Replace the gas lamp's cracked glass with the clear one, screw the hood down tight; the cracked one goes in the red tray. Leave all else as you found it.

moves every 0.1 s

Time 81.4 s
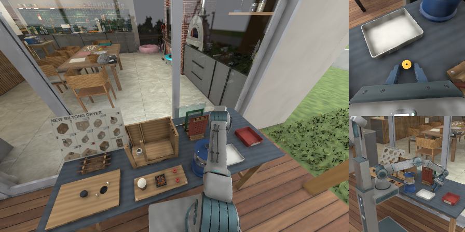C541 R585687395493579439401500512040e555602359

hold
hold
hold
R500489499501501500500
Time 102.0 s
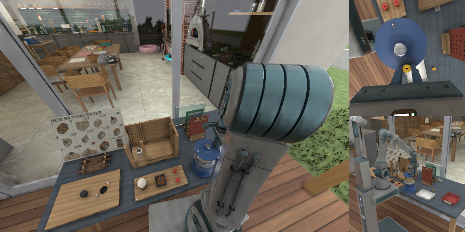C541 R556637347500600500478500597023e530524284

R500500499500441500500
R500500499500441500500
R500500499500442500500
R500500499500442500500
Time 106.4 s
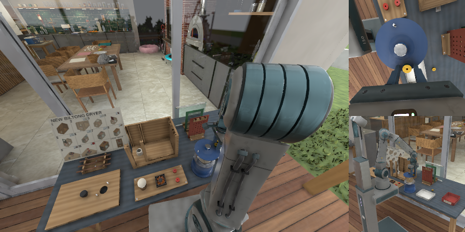C541 R556638347500600500497500600036e530524284

R500499500500559500500
R500499500500558500500
R500500500501558500500
R501500500500559500500
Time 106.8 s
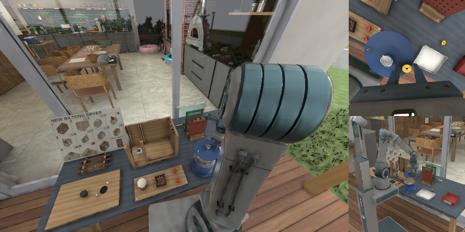C541 R556637347500600500571500570036e529524284

R500500500500559500500
R500500500500559500500
R499500500500556500500e495500501
R500500500500547500500
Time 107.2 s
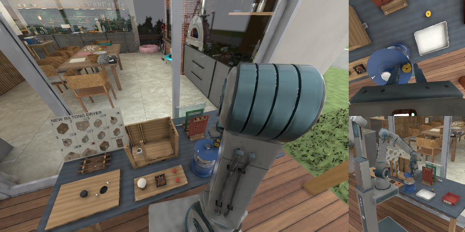C541 R556637347500600500600500497036e528524285

R500500501500535500500
R501500500501519500500
R500500499501507500500
R500500499500501500500
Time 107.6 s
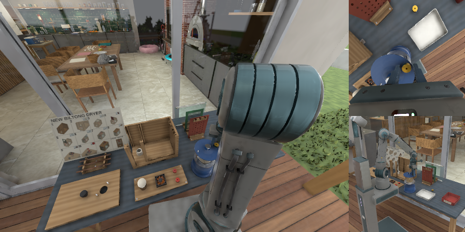C541 R556637347500600500596500473036e528524284

hold
hold
R500500501
R500500502500500500465
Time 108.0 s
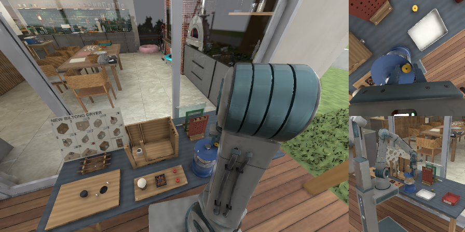C541 R557637347500600500596500474036e528524285

hold
hold
hold
R500500500500496500500
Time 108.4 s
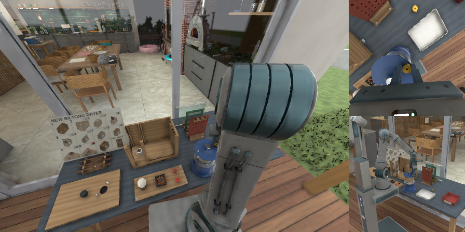C541 R557637347500600500596500474024e527524285

R500500500500477500500
R500500500500456500500
R500500500500444500500
R500500500500441500500
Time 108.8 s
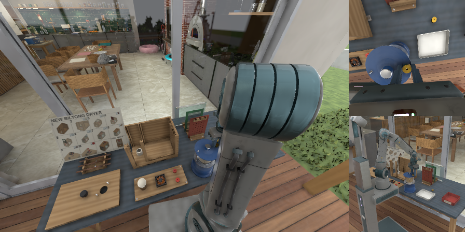C541 R556637347500600500594500534024e528524285

R500500500500441500500
R501500500500441500500
R501500500500441500500
R501500500500442499500
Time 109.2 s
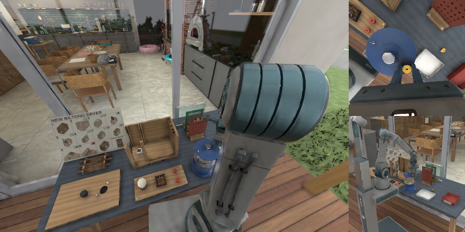C541 R556637347500600500538500592024e530524284

R501500501500442499500
R501500501500441500500
R501500501500441500500
R501500501501441500500
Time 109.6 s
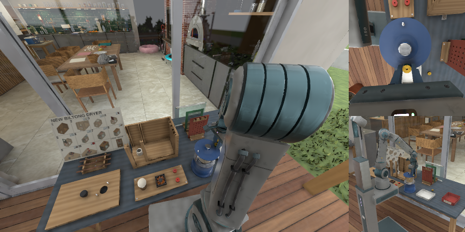C541 R556637347500600499459500591024e530524284

R501500501501441500500
R501500501501441499500
R501500502501442499500
R501500502500442500500
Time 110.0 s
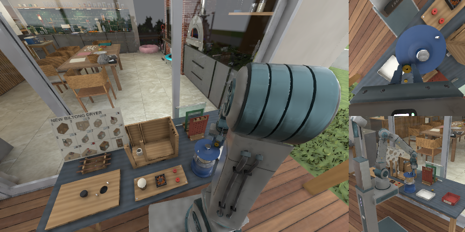C541 R556637347500600500405500531024e531524284

R501500502500441500500
R500500502500441500500
R500500501501441500500
R500500501501441500500
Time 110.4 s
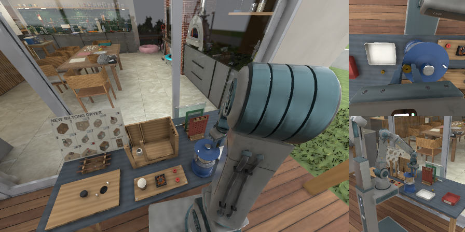C541 R557637347500600500413500451024e531524284

R499500501501441500500
R499500501500442500500
R499500501500442500500
R499500501501441500500
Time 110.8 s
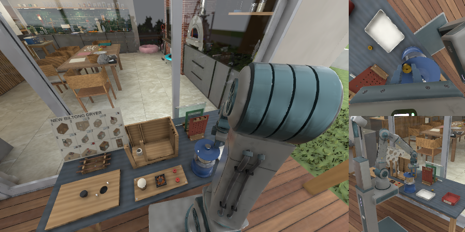C541 R557637347500600499476499403024e532524284

R499500501501441500500
R499500501501441500500
R499500500501441500500
R499500500500443500500
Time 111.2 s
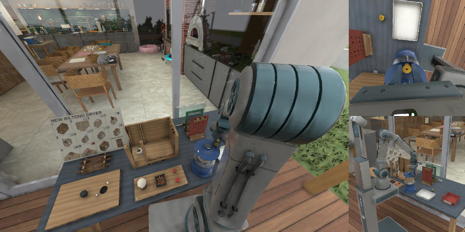C541 R557637347500600500556500417024e532524283

R499500500500453500500
R499500500500465500511
R499500500500481500500
R499500500500493500500
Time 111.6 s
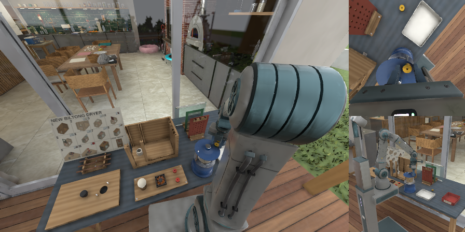C541 R556637347500600500585500447035e532524283

hold
R500500500500504500500
R500500500500523500500
R500500500500543500500
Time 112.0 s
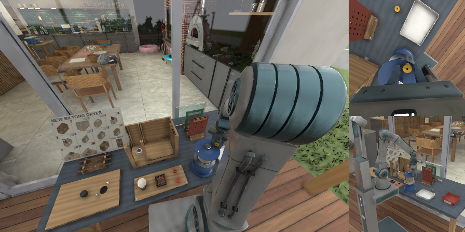C541 R556637347500600500573500431035e532524283

R500500500500555500500
R500500500500558500500
R500500500500558500500
R500500500500558500500
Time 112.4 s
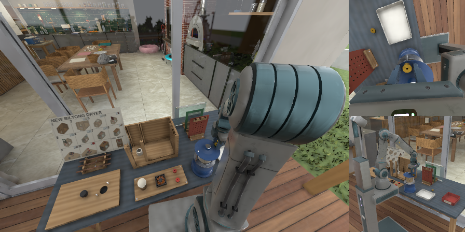C541 R556637347500600500501500400035e532524284

R500500500500558500500
R501500500500558500500
R501500500500558500500
R500500500500556500500e496500501
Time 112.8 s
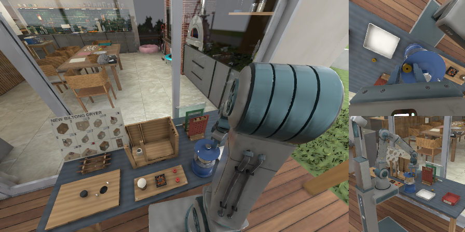C541 R557637347500600500427500431035e532524284

R499500500500547500500
R499500500500534500500
R501500499500519500500
hold
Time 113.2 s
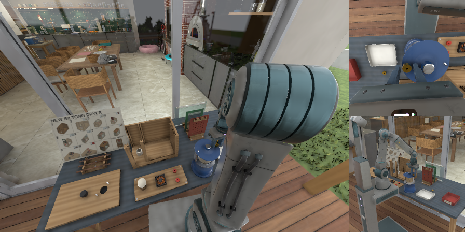C541 R556637347500600500406500467035e531524284

hold
hold
hold
R500500500500500500465
hold
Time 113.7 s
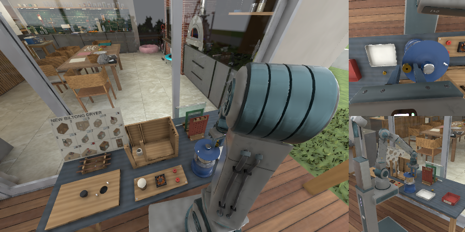C541 R557637347500600500406500467024e531524284

hold
hold
R500500500500496500500
R500500500500477500500
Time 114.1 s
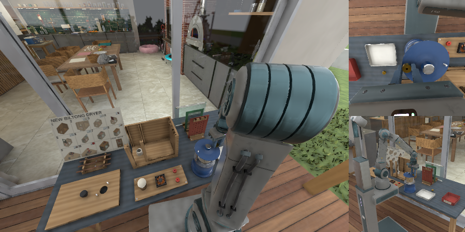C541 R557637347500600500407500462024e531524284

R500500500500456500500
R500500500500443500500
R500500500500441500500
R500500500500441500500
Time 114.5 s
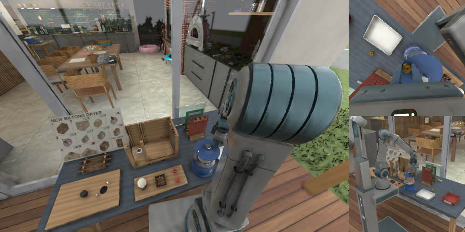C541 R557637347500600500461500408024e531524284

R500500500500441500500
R500500500500440500500
R500500500500440500500
R500500500500442500500
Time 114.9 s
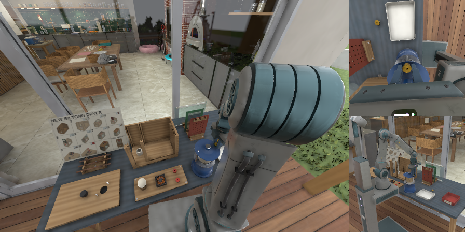C541 R557637347500600500542500409024e532524283

R500499500501447500500
R500497500501466500500
R500496500500486500500
R500497500
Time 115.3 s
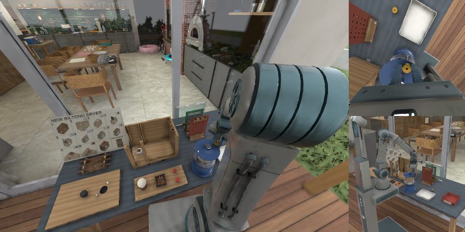C541 R557636347500600500574500433024e532524282

hold
hold
R500490501500502500500
R503480504500505500500
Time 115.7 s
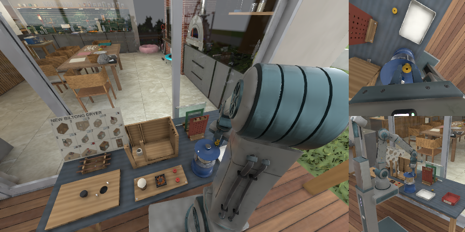C541 R557634347500600500573500432024e532523281

R513476515500514500500
R525483528500523500500
R533500539500527500500e495509548
R536518542500527500500e496516562
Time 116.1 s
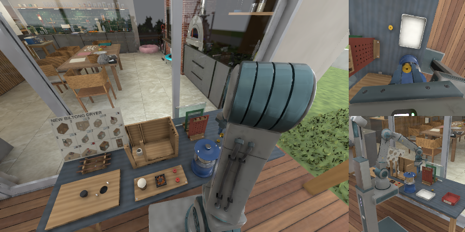C541 R567630359500600500549500413024e532525290

R534533540500527500500e499522567
R533542537500527500500
R531546535500527499500
R530547534501527499500
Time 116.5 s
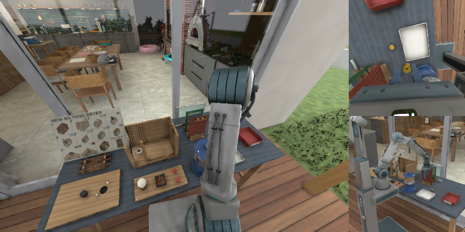C541 R580646374500600499512499401024e533536317

R530547534501527500500
R531546534501526500500
R530546535500526500500e515547548
R529547534500527499500e514550544
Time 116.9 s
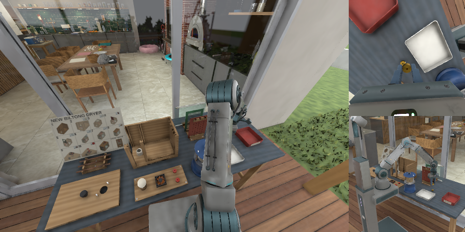C541 R592665388499600499475499403024e539553337

R528548533501527499500e516552539
R526547529501526500500e517551532
R518541520501522500500
R510534512501517500500
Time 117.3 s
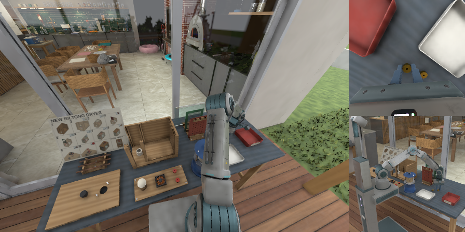C541 R601683398499600500445499417024e545573351

R504524505501509499500
R501516501
R499507500500500500500
hold
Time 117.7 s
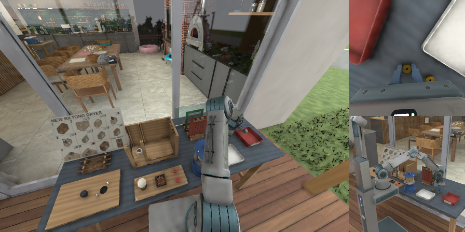C541 R602688400500600500441500420024e547578353

hold
R500502500500500500518
hold
hold
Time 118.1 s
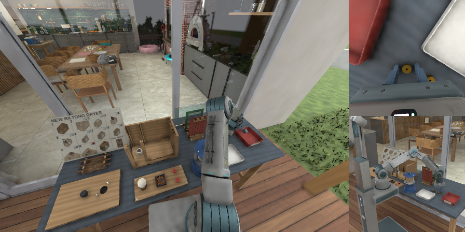C541 R602689399500600500440500420042e547579353

hold
hold
R500499500
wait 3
R500490500500502500500
R499479499500505500500
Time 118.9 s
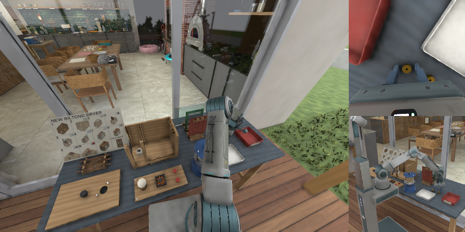C541 R602687399500600500440500420042e547578353

R494464494500516500500
R488455488500527500503e475471488
R480450480500535500500e466465483
R473451474500537500500e462463478
